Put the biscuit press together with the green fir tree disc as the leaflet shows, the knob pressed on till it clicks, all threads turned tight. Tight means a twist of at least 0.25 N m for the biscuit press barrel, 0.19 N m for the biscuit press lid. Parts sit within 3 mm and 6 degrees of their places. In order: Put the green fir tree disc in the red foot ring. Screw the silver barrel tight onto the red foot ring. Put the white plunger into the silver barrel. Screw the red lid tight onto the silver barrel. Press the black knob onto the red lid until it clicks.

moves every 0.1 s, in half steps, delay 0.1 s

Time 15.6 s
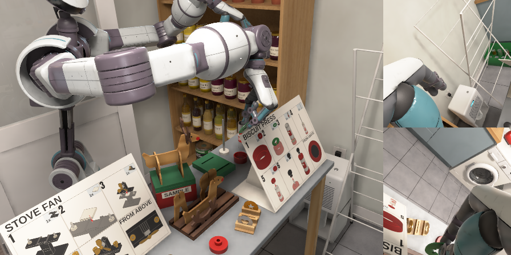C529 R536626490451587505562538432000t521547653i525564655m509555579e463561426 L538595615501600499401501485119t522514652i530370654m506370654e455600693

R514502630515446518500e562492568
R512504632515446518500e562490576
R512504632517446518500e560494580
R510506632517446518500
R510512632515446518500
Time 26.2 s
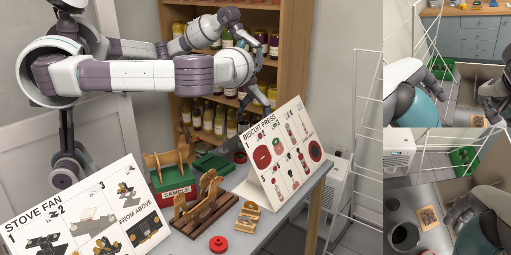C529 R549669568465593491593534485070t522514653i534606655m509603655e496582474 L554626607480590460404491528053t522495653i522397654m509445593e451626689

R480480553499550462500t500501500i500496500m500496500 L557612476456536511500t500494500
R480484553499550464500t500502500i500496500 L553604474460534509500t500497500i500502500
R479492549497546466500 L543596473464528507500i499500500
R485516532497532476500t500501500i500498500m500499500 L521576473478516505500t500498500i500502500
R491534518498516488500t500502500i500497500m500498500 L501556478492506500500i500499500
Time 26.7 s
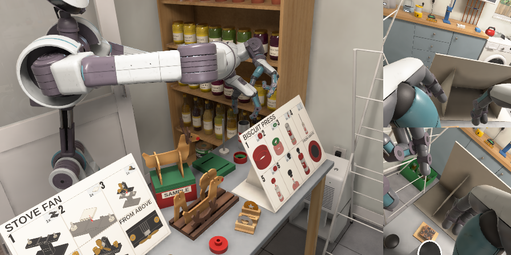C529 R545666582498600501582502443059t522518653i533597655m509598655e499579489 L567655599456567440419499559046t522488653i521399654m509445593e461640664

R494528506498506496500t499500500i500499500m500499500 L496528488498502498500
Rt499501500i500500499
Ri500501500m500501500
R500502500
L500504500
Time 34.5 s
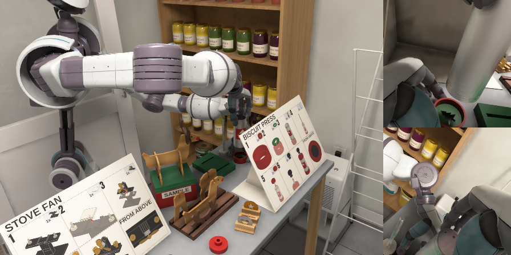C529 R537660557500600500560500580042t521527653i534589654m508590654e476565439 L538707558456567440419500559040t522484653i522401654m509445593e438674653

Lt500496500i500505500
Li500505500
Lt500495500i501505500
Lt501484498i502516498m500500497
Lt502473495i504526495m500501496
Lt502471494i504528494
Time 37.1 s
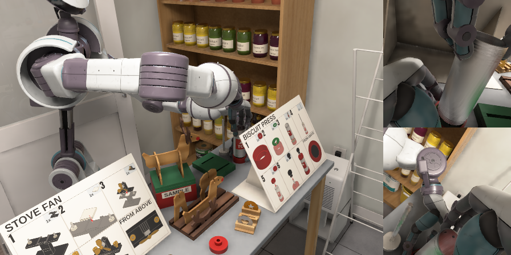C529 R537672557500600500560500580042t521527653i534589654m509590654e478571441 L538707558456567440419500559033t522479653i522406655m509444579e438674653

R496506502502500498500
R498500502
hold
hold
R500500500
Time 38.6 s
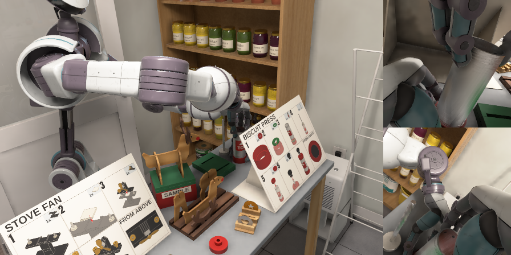C529 R537674557502600501560498580042t521527653i534589654m509590654e478573440 L538707558456567440419500559033t522479653i522406655m509444579e438674653

R498500502
hold
hold
R500502500
R500504500
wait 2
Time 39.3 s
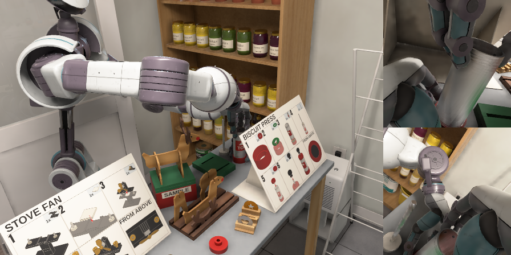C529 R537675557502600501560498580042t521527653i534589654m509590654e478573441 L538707558456567440419500559033t522479653i522406655m509444579e438674653

R500504500498518500500
R498504500498540500500
R498504500500556500500
R500504500500568500500t504529493i497484497e510538510
R500504500498576498500
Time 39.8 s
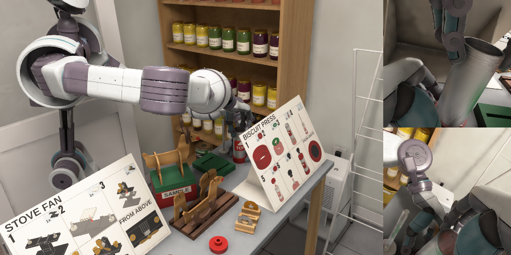C529 R537675557502600500582499557042t520527653i534588654m509590654e478578440 L538707558456567440419500559033t522479653i522406655m509444579e438674653

R502504500498588498500e536526551
R502504500498600500500
R502506502496606500500
R500506502496608500500
R500504500496606500500e547528605
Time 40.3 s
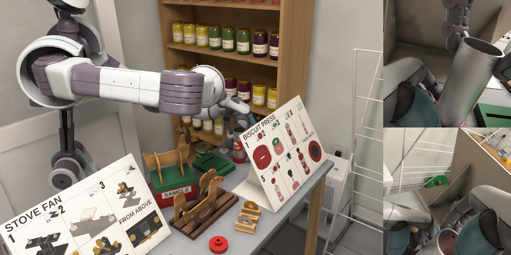C529 R537675557501600500593499463042t521526653i534588655m509589654e490588459 L538707558456567440419500559033t522479653i522406655m509444579e438674653

R500504500494606500500e541518607
R500506500494606502500e539480613
R500506500496606502500e536440615
R500506500496606502500e527426611
R500504498496608502500e517440598
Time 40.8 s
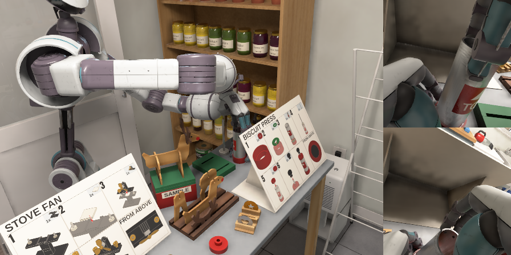C529 R537675557500600499530499405042t521526653i534588655m509589654e498584480 L538707558456567440419500559033t522479653i522406655m509444579e438674653

R502504498498608502500e510480568
R502504498498606502500
R500504498500606504500
R500504498500606502500e502538490
R500504498500606502500
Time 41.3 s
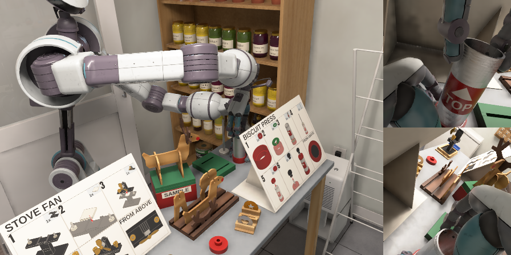C529 R537675557499600500428499430042t521526653i534588655m509589654e500582493 L538707558456567440419500559033t522479653i522406655m509444579e438674653

R500504498500600502500
R500504498502580502500
R500504498502554502500
R500504500502528502500
hold
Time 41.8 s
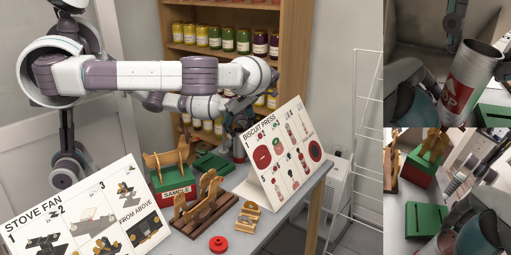C529 R537675557498600500401498484042t521526653i534588655m509589654e499587486 L538707558456567440419500559033t522479653i522406655m509444579e438674653

hold
Rt502521495i498489497m500490497
Rt501506499i499497499m500497499
R500504500500498500500t500499500i500501500m500501500
hold
Ri500501500m500501500
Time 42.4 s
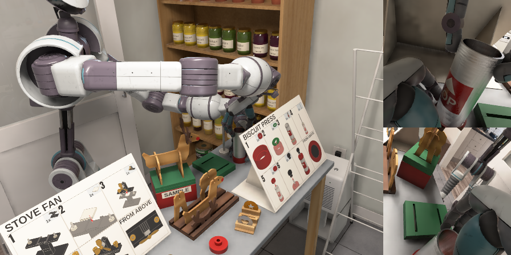C529 R537675557498600501401498485045t521524653i534590655m509591654e499587485 L538707558456567440419500559033t522479653i522406655m509444579e438674653

R500504500500496500500t500499500m500501500e500494506
R500504500500476500500t500497500i500503500m500503500e505490518
R500502500500452500500t500494500i500507500m500507500
R498502500500426500500 L500500500
R500498502500406500500t500498500i500504500m500503500
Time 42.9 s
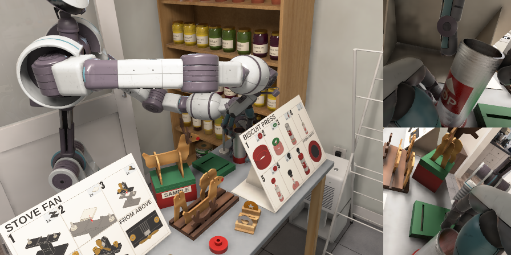C529 R537676557498600501408498461054t521520653i534595655m509596654e500586488 L538707558456567440419500559033t522479653i522406655m509444579e438674653

R498498502498396500500m500499500e503468536
R498500502498394498500i500499500
R500498500498396498500
R498502498498396500500e496456494
R498500500498396498500
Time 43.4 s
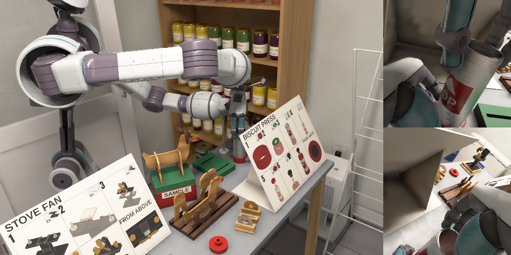C529 R537676557498600499489498401056t521519653i534596655m509596654e500575493 L538707558456567440419500559033t522479653i522406655m509444579e438674653

R498498500500396498500
R498500500500396500500
R498498498500394500500e480456441
R498498498502394498500
R496498500502396498500
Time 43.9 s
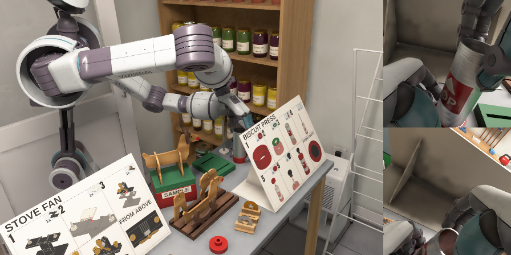C529 R537676557500600497577498436056t521519653i534596655m509596654e495564480 L538707558456567440419500559033t521479653i522406655m509444579e438674653

R496500500502396500500e465474409
R496500498504396500500
R498500498504396500500e455482403
R498500498504396502500
R498498498504402502500e462472441
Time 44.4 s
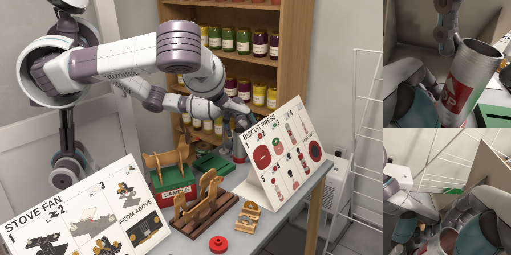C529 R537676557502600497598498519056t521519653i534596655m509596654e488559462 L538707558456567440419500559033t521479653i522406655m509444579e438674653

R498498498504408502500
R500498500504422502500
R502498500504442502500e494458516
R502498500504464500500e498478512
Re500490506
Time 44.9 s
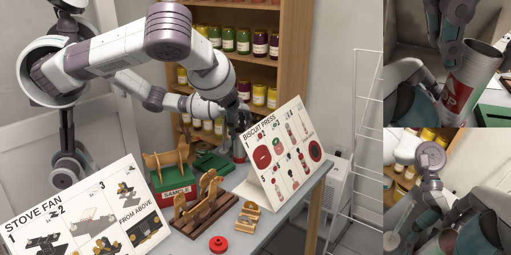C529 R537676557503600499562499578056t521519653i534596655m509596654e483548458 L538707558456567440419500559033t522479653i522406655m509444579e438674653

R502496498502496502500e500496502
R498500500e500500500
Re500498502
hold
hold
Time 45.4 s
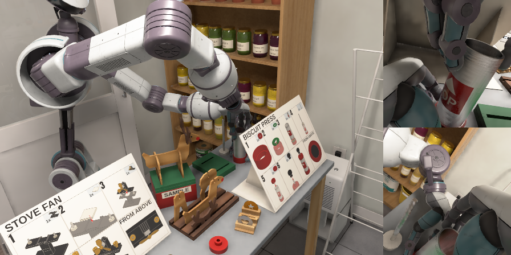C529 R537676557502600501559498581056t521519653i534596655m509596654e482547459 L538707558456567440419500559033t522479653i522406655m509444579e438674653

Rt500504500i500496500m500496500
Rt500505500i500495500m500495500
Rt500505500i500495500
Rt500504500i500495500m500495500
Rt500504500i500495500m500495500
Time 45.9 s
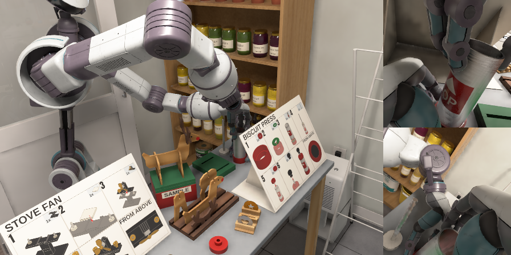C529 R537676557502600501559498581047t521523653i534591655m509592654e482547459 L538707558456567440419500559033t522479653i522406655m509444579e438674653

Rt500499500i500495500m500501500
R500500500t501507499i499497499m500498499
Rt501518496i499493498m500493497
Rt502529493i498488497m500487496
Rt503529493i498486497m500487496
R498500502500514500500t503529493i498485497m500485496
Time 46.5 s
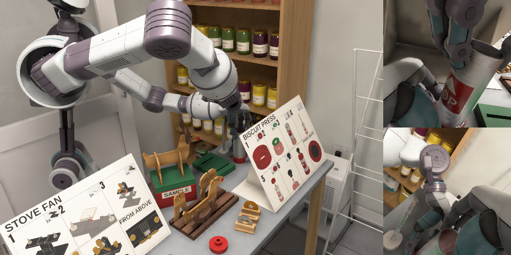C529 R537676557502600501559498581042t521526653i534589654m509590654e483547459 L538707558456567440419500559033t522479653i522406655m509444579e438674653

R498500504500536500500e492590430
R500502498500560500500
R502500494500580498500
R502500498498592498500e520560513 Lt504470494
R502500504498600498500
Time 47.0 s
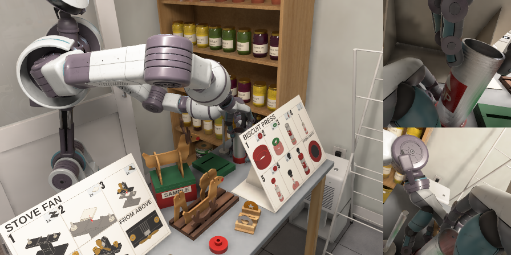C529 R537676557501600500591499542042t521526653i534588655m509590654e483568449 L538707557456567440419500559033t521479653i522406655m509444579e438674653

R502502506498604498500e544522579
R502502504498604498500
R500500502496604498500
R498504500496606500500e543526601
R502500500496606500500e537512603
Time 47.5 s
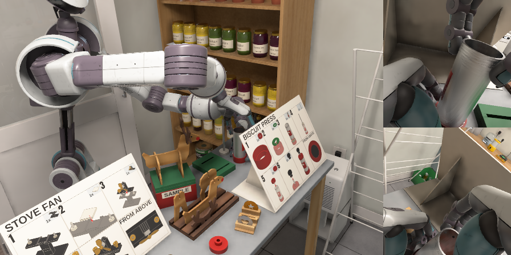C529 R537676557501600500586499449042t521526653i534588655m509590654e494575471 L538707558456567440419500559033t522479653i522406655m509444579e438674652

R502500502496604502500
R500500502496604502500e524526581
R500502500496606502500e518498581 L500500500
R500502500496606502500e514490574
R502500500496604502500e508494558
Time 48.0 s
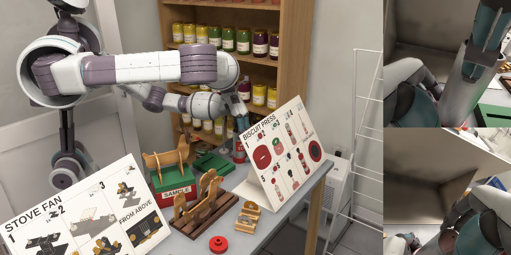C529 R537676557499600499504500400042t521526653i534588655m509590654e500577491 L538707558456567440419501559033t522479653i522406655m509444579e438674653

R502502498498604502500
R502500498498606500500e502528508
R500502496500606502500
R500500498500604502500
R500500498500596502500
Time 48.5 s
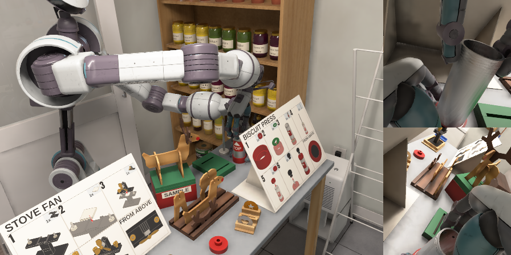C529 R537676557499600500425499433042t521526653i534588655m509589654e500582493 L538707558456567440419501559033t522479653i522406655m509444579e438674653

R500500500500574502500e495512464
R500500500502548502500
R500500500502522502500
hold
hold
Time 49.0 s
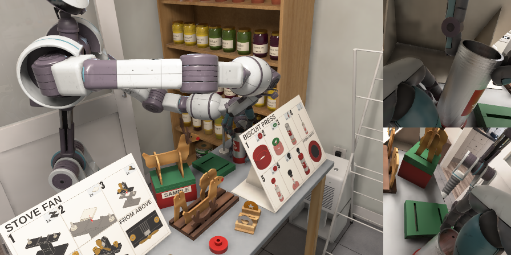C529 R537676557498600501401498486042t521526653i534588655m509589654e499586485 L538707558456567440419501559033t522479653i522406655m509444579e438674653

hold
hold
R498500500
hold
R498500500
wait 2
R498500500500500500500t502518496i499491498m499491497
Rt500503500i500498500m500498500
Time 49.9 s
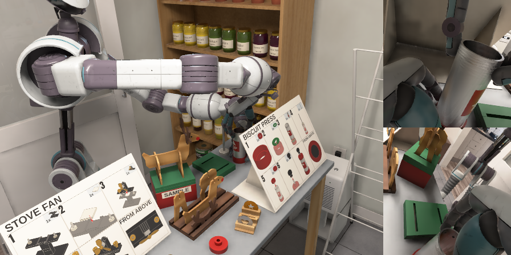C529 R537676557498600501401498485042t521526653i534588655m509589654e499585485 L538707558456567440419501559033t522479653i522407655m509444579e438674653

Rt500499500i500501500m500501500
R500500500
Rt500500499i500501500m500501500
R500500500500494500500i500501500m500501500
R500500500500476500500t500497500i500504500m500504500
R500500500500452500500t500495501i499508500m500507500
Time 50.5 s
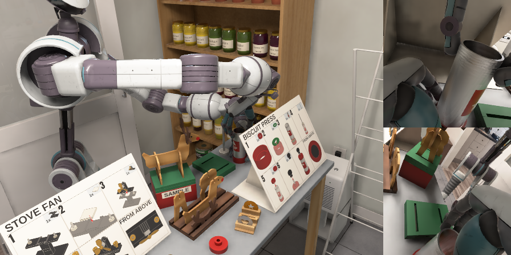C529 R537676557498600501402498481047t521523653i534590655m509592655e499585485 L538707558456567440419500559033t522479653i522407655m509444579e438674653

R500500502500426500500i500506500m500505500
R500500504498406500500t500498500i500503500m500502500e505474544
R500498502498398498500t500501500
R500498502498396498500
R498500498498394500500e498458508
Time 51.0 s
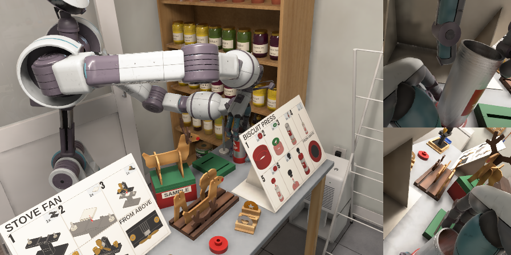C529 R537677557498600500452499412057t521519653i534596655m509597655e500579494 L538707558456567440419500559033t522479653i522406655m509444579e438674653

R498498498498394498500
R500498500500396498500
R498500500500396498500
R500498500500396498500e485452454
R498498500500396498500
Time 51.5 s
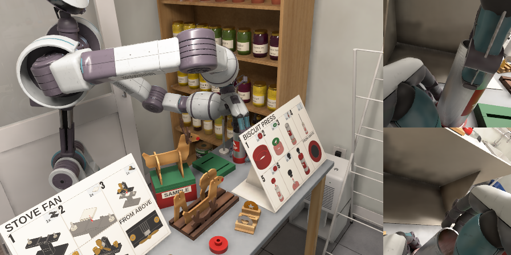C529 R537677557499600497547498412056t521520653i534596655m509597655e498567488 L538707558456567440419500559033t522479653i522406655m509444579e438674653

R498498498502396500500
R496500498502394500500e469498395
R498498498502394500500
R498500498504396500500
R498498500506396500500
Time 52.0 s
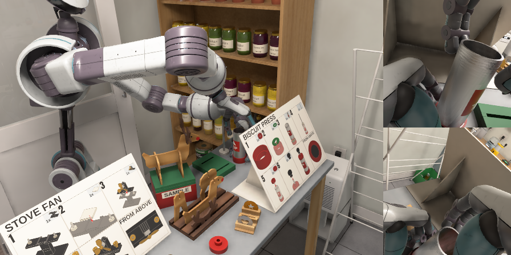C529 R537676557501600496599499490056t521520653i534596655m509597655e490563464 L538707558456567440419500559033t522479653i521406655m509444579e438674653

R498498498504396500500e453482415
R498498498504402500500
R500498498504410500500e473452473
R500500498504424502500e488450502
R502496500504440502500e495452518
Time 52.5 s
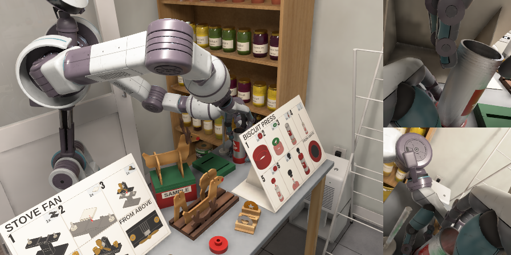C529 R536677557503600498572499569056t521520653i534596655m509597655e482554454 L538707558456567440419500559033t522479653i522406655m509444579e438674653

R504496500504462502500e499464520
hold
hold
R500498500502500500500
hold
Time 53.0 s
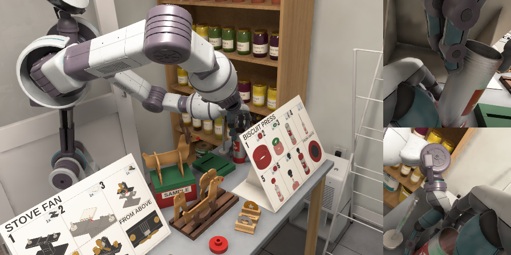C529 R537676557502600500559498580056t521520653i534596655m509597655e482549457 L538707558456567440419500559033t522479653i522406655m509444579e438674653

Rt500501500i500499500
Rt500504500i500496500m500496500 Lt502469493
Rt500505500i500494500m500495500
Rt500505500i500494500m500495500
Rt500505500i500494500m500495500
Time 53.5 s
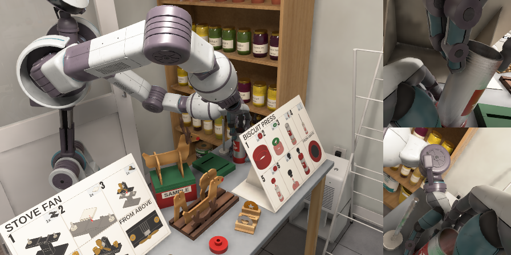C529 R537676557502600501559498580047t521524654i534591655m509592655e482550456 L538707558456567440419500559033t522479653i522406655m509444579e438674653

Rt500504500i500494500m500495500
Rt501506499i499496499m500497499
Rt502518496i499492498m500493497
Rt503529493i498488497m500489496
R498500500500514500500t503529492i498486497m500487496
R498500502500536500500t502530492i498484496m499485496e490584438
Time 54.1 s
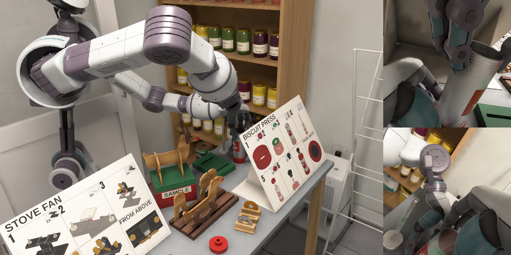C529 R537676557502600501559498580043t521526653i534589655m509590654e482550456 L538707558456567440419500559033t522479653i522406655m509444579e438674653

R500500498498560500500t503529492
R502500496498580500500
R502500500500592498500
R502500504500598498500e536538549
R500500504498604498500
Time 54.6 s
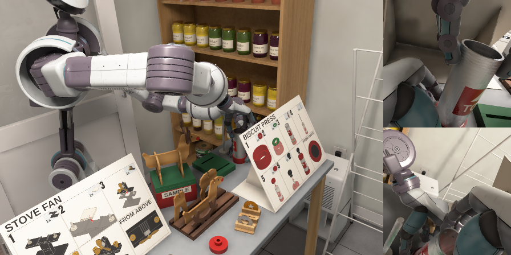C529 R537676557501600500594499533042t521527653i534589654m508590654e483570448 L538707557456567440419500559033t522479653i522406655m509444579e438674653

R500500504496606498500
R502500502496604500500e547520603
R502502500496604500500e543516605
R500500500496606500500e537514603
R500502502496606502500
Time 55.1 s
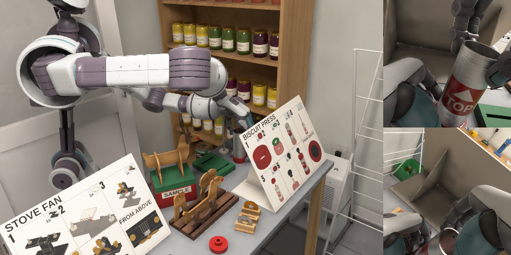C529 R537676557501600500581499441042t521527653i534588654m508590654e494576470 L538707558456567440419500559033t522479653i522406655m509444579e438674653

R502500502496604502500e523516585
R500502500496604502500e519486587
R500500498496606502500e512474580
R500500500496606502500
R502500500498606502500e507530524
